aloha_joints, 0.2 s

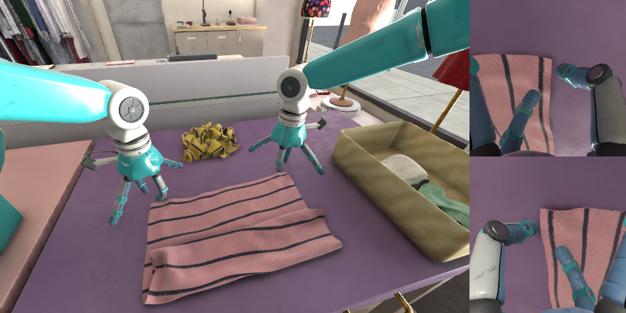R joints 65 34 -92 55 90 -59 -101, 532 -258 844, -1 1 -100, -71 70 1, 28, tips 0 -21 123, 96 0 108, 0 20 123, -96 0 108. L joints 68 11 -90 46 84 -63 -85, 514 79 845, 1 0 -100, 71 71 1, 28, tips 0 20 123, 94 0 111, 0 -21 123, -96 0 109. Torso joints 590. Base. Head -15 38. Camera 160 -23 1197, 76 -20 -62, -26 -97 0
[1.195, 0.199, -1.579, 0.800, 1.464, -1.095, -1.480, 0.22, 0.000, 0.020, 0.123, 0.094, 0.000, 0.111, 0.000, -0.021, 0.123, -0.096, 0.000, 0.109, 1.132, 0.586, -1.604, 0.958, 1.577, -1.024, -1.763, 0.22, 0.000, -0.021, 0.123, 0.096, 0.000, 0.108, 0.000, 0.020, 0.123, -0.096, 0.000, 0.108, 0.590, 0.000, 0.000, 0.000, -0.262, 0.662]

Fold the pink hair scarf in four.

[1.195, 0.200, -1.581, 0.804, 1.462, -1.094, -1.474, 0.22, 0.000, 0.021, 0.123, 0.098, 0.000, 0.107, 0.000, -0.021, 0.123, -0.097, 0.000, 0.109, 1.132, 0.588, -1.605, 0.960, 1.576, -1.023, -1.758, 0.22, 0.000, -0.021, 0.124, 0.097, 0.000, 0.109, 0.000, 0.020, 0.123, -0.097, 0.000, 0.108, 0.590, 0.000, 0.000, 0.000, -0.262, 0.662]
